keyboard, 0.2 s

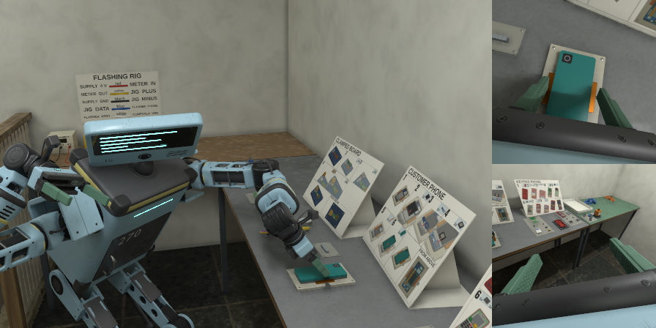R -363 369 971, 82 30 -48, -38 -35 -86, 110. L 201 694 1240, 60 79 13, 20 1 -98, 78. Base. Camera 1540, -1 29 96, 100 3 0

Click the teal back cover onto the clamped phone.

L> a9 r30 s2
